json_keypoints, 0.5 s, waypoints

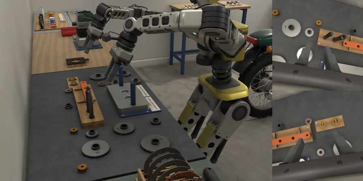R 578 -234 202, 50 2 -87, 2 -100 -1, 70. L 541 204 219, 49 1 -87, 3 -100 0, 32. Base. Camera 710 1248 648, -23 -88 -42, -97 26 -1
{"right": {"points": [518.1, -235.8, 306.5, 576.8, -188.9, 202.7, 578.9, -278.8, 202.3]}, "left": {"points": [481.2, 201.9, 323.6, 541.2, 177.8, 219.2, 539.8, 229.7, 219.3]}, "base": [0.0, 0.0, 0.000]}

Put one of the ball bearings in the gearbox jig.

{"right": {"points": [600.8, -193.5, 203.3, 660.3, -152.6, 99.8, 661.4, -230.8, 99.0]}, "left": {"points": [518.5, 155.4, 265.6, 579.2, 130.5, 161.8, 578.3, 182.4, 161.8]}}
